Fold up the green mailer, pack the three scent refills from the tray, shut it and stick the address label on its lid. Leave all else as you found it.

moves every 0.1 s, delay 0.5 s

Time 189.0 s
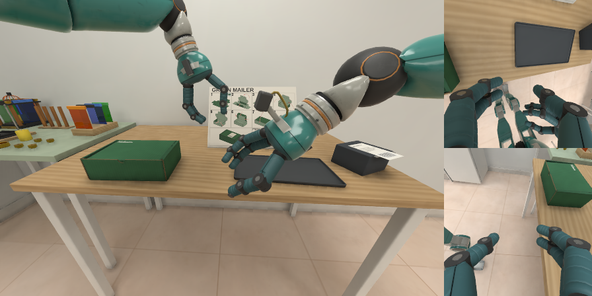C523 R505541313426566508499486599062t500460646i512538646m488539646e613488271 L495524356537593493591463482050t500534645i512467647m488467646e439479294 E500524

B488477503
B489480502
B491483502
B493486502
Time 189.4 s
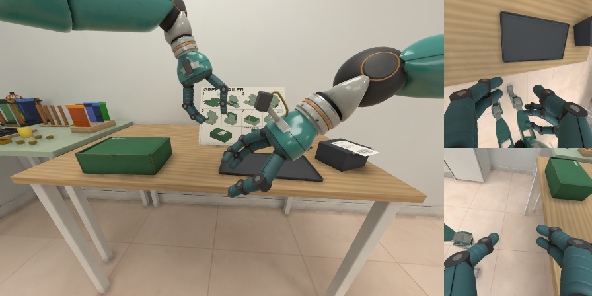C523 R505541313426566508499486599062t500460646i512538646m488539646e613488271 L495524356537593493591463482050t500534645i512467647m488467646e439479294 E500524

B494489501
B495492501
B497495501
hold
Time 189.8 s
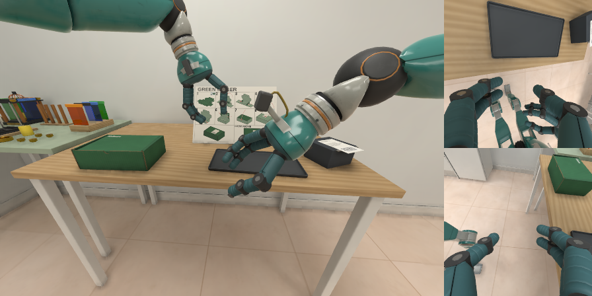C523 R505541313426566508499487599062t500460646i512538646m488539646e613488271 L494524356536593493591463482050t500534645i512467647m488467646e439479294 E500524

hold
hold
hold
hold
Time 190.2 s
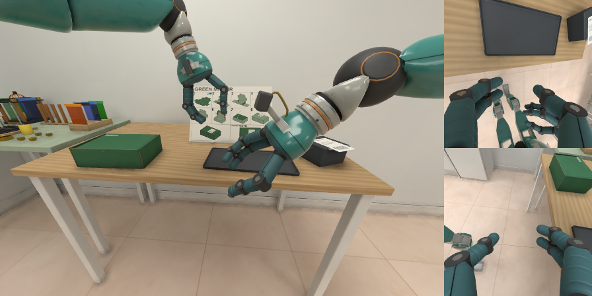C523 R505541313426566508499487599062t500460646i512538646m488539646e613488271 L494524356536593493591463482050t500534645i512467647m488467646e439479294 E500524

R520499508507502497500t500504500i500496500m500496500
R540499516513504495500t500512500i500488500m500488500
R549499518515504494500t500512500i500488500m500488500
R549500517515504494500t500508500i500493500m500493500
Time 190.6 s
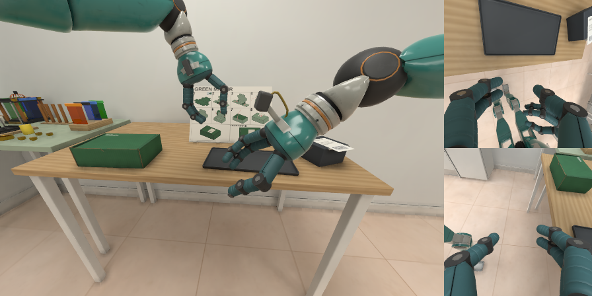C523 R505541313426566508499487599062t500460646i512538646m488539646e613488271 L495524356537593493591463482050t500534645i512467647m488467646e439479294 E500524

R548499518515504494500t500507498i500495499m500494499
R547499518515504494500t500503500i500497500m500497500e519485477
R547499519516505493500t500507498i500495499m500495499
R547499519516505493500t500515495i500488497m500488497
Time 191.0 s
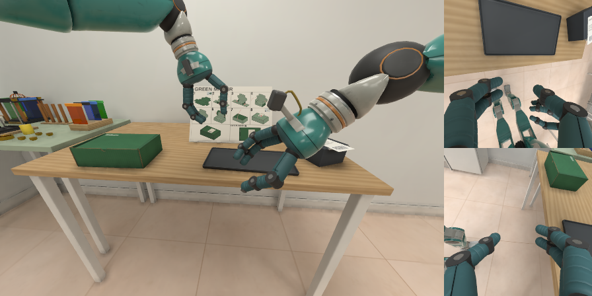C523 R514541317429568517501477597054t500464646i512535647m488535647e618485267 L495524356537593493591463482050t500534645i512467647m488467646e439479294 E500524

R547499518515504494500t500502500i500498500m500498500
R548500518515504494500t500495502i500502501m500502501
R548500519516505494500i500505502
R547499519516505494500
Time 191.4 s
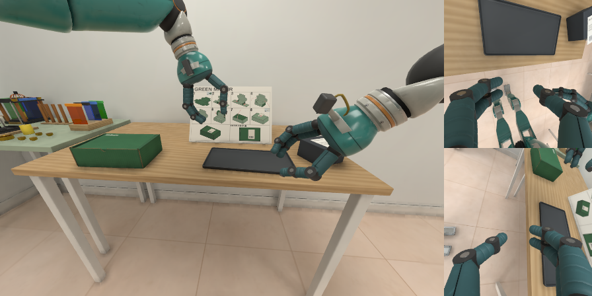C523 R535540325437568537504455589035t500474645i512526646m488526646e627479256 L495524356537593493591463482050t500534645i512467647m488467646e439479294 E500524

R547500519515505494500
R548500519515505493500
R547500519515504493500
R547499520516504494500
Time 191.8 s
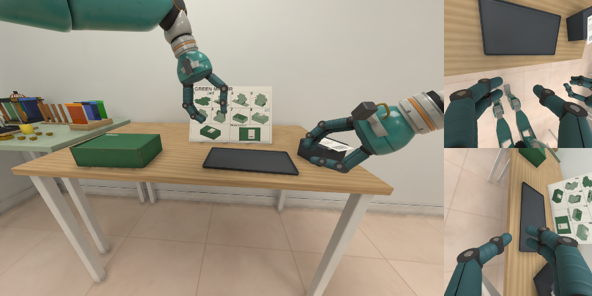C523 R557540333447563556504435576025t500479644i512521646m488521646e633476247 L495523356537593493591463482050t500534645i512467647m488467646e439479294 E500524

R547500520516504494500
R548501519516505494500
R547500519516505494500
R545501518514505494500
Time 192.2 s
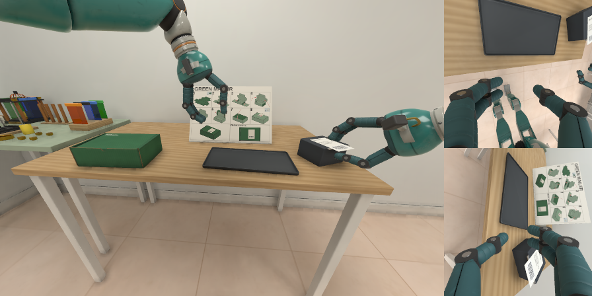C523 R578539342457552573502419559031t500475645i512524647m488523646e636478239 L495524356537593493591463482050t500534645i512467647m488467646e439479294 E500524

R528500512509503496500
R509500504
hold
hold
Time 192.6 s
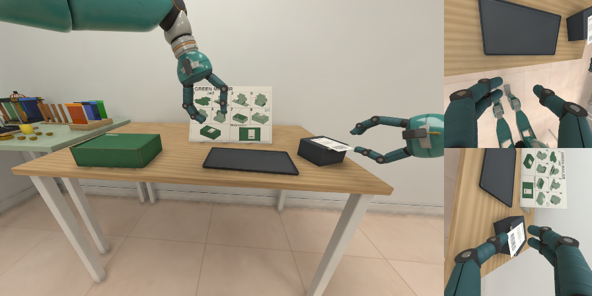C523 R598539350466537586496408538031t500475645i512524647m488523646e637488233 L495524356537593493591463482050t500534645i512467647m488467646e439479294 E500524

hold
hold
hold
R499501500
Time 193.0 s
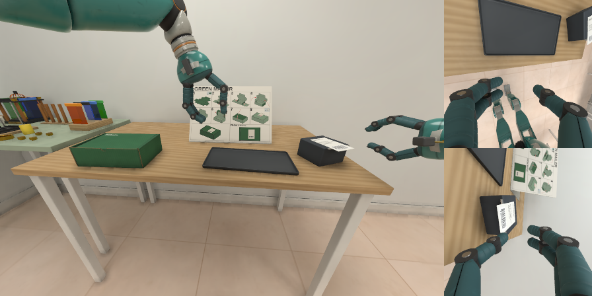C523 R611539355472527592492404525031t500475645i512524647m488523646e636496231 L495524356537593493591463482050t500534645i512467647m488467646e439479294 E500524

hold
hold
hold
R497513502
R495525506
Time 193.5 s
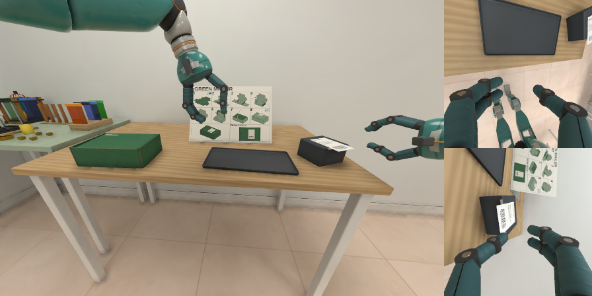C523 R611539355472527592492404526031t500475645i512524647m488523646e636496231 L495524356537593493591463482050t500534645i512467647m488467646e439479294 E500524

R493529512
R492523518500501500500
R491517523
R491511525
R495505517
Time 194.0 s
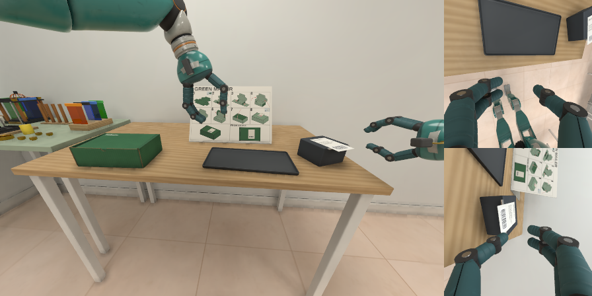C523 R611541355472527592492404526031t500475645i512524647m488523646e635498232 L495523356537593493591463482050t500534645i512467647m488467646e439479294 E500524

R498502506
R500500500
Rt500503500i500496500m500497500
Rt500504500i500495500m500496500
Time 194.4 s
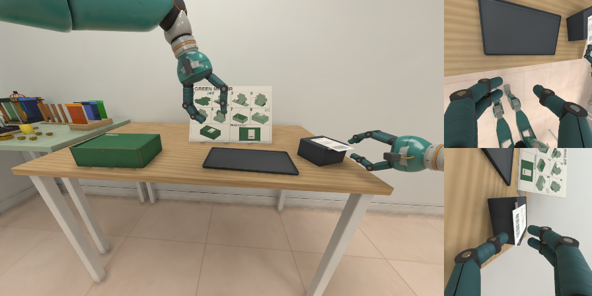C523 R607551363472527592493404526031t500475645i512524647m488523646e629506240 L495524356537593493591463482050t500534645i512467647m488467646e439479294 E500524

Rt500504500i500495500m500496500
Rt500504500i500495500m500496500
Rt500504500i500495500m500496500
Rt500504500i500495500m500496500
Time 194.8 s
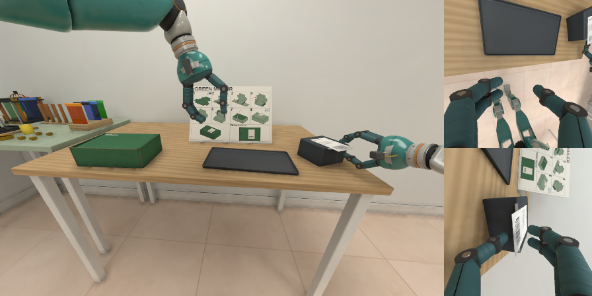C523 R606553367473527592493404526031t500475645i512524647m488523646e627507245 L495524356537593493591463482050t500534645i512467647m488467646e439479294 E500524

Rt500504500i500495500m500496500
Rt500504500i500495500m500496500
Rt500504500i500495500m500496500
Rt500504500i500495500m500496500
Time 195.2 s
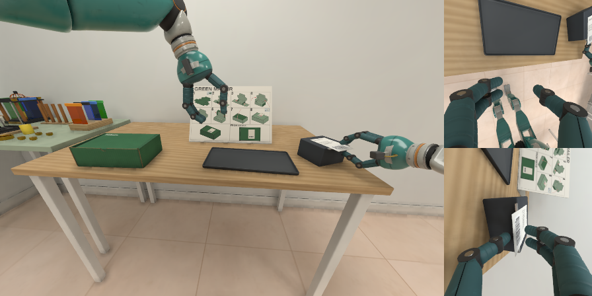C523 R606553367473527592493404526022t500480645i512518647m488519646e627507244 L495524356537593493591463482050t500534645i512467647m488467646e439479294 E500524

Rt500504500i500495500m500496500
Rt500504500i500495500m500496500
Rt500504500i500496500m500496500
Rt500504500m500496500
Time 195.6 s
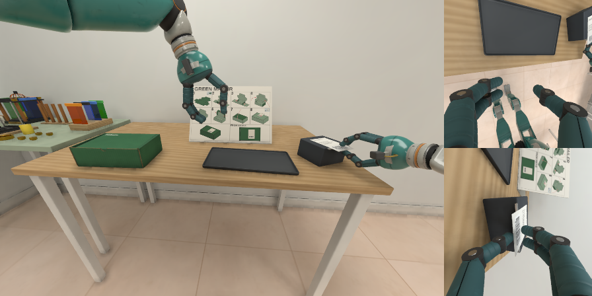C523 R606553367473527592493404526012t500484645i512513647m488515646e627507244 L495524356537593493591463482050t500534645i512467647m488467646e439479294 E500524

Rt500504500i500499499m500495500
Rt500502499i500496498m500499499
Rt500505497i500493497m500497498
Rt500509495i500490496m500494497
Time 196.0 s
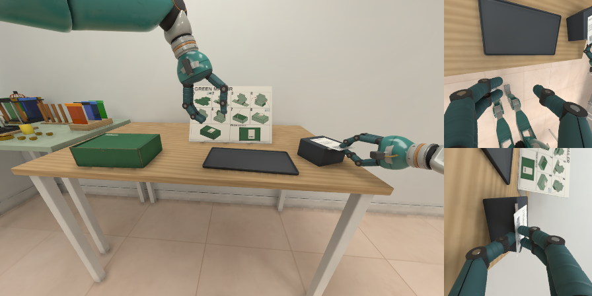C523 R606553367473527592493404526002t500489645i512507647m488510646e627507244 L495524356537593493591463482050t500534645i512467647m488467646e439479294 E500524

R500499500t500510495i500490496m500494497
R500496500
R500489499
R501476498
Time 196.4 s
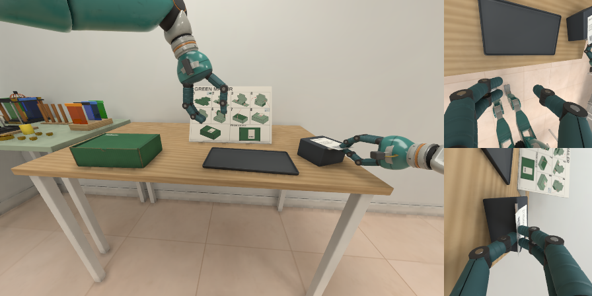C523 R606553367473527592493404526000t500491646i512507647m488507647e627507244 L495524356537593493591463482050t500534645i512467647m488467646e439479294 E500524

R502463496
R502457495m500494497
R501460496
R500475498
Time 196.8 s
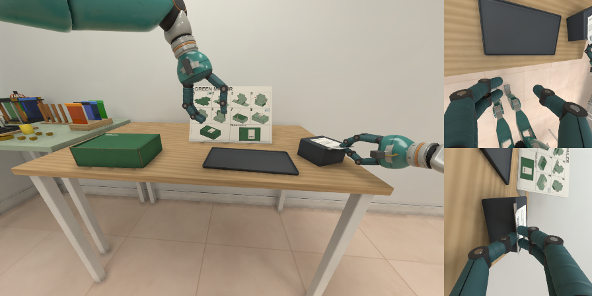C523 R606552367473527592493404526000t500492645i512506647m488506646e627506244 L495524356537593493591463482050t500534645i512467647m488467646e439479294 E500524

hold
R500500500
hold
hold
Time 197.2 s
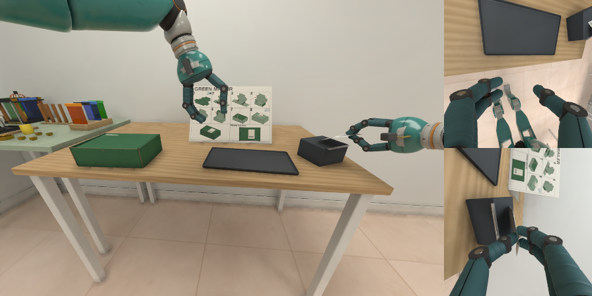C523 R606538366473527592492404526000t500493644i512505647m488507646e632497242 L495523356537593493591463482050t500534645i512467647m488467646e439479294 E500524

hold
R482496495500501500500
R464492489499503500500
R458491486499504499500
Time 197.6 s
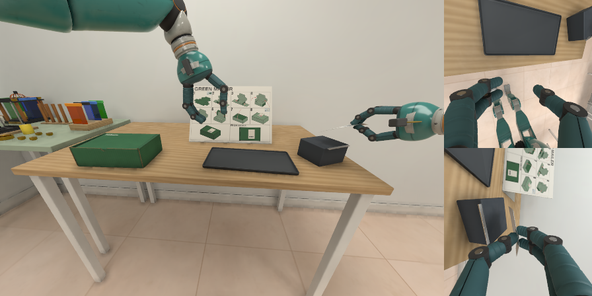C523 R606532365473527592492404526000t500493644i512505647m488507645e634492241 L495524356537593493591463482050t500534645i512467647m488467646e439479294 E500524

R459489486499504500500
R460490487499503500500
R460490488499503500500
R459490487499504500500
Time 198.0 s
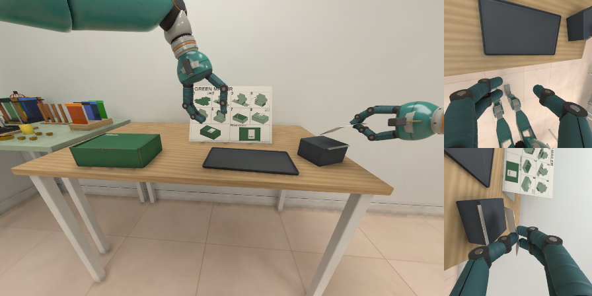C523 R603531364473527592493404526000t500493644i512505647m488507645e633494239 L495524356537593493591463482050t500534645i512467647m488467646e439479294 E500524

R461490488499504500500
R476494493
hold
hold
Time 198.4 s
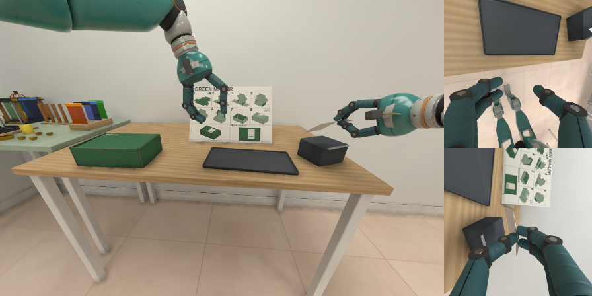C523 R586526358478529593494404528000t500493644i512505647m488507645e630508236 L495524356537593493591463482050t500534645i512467647m488467646e439479294 E500524

hold
R500500500
B501502500
B502505500
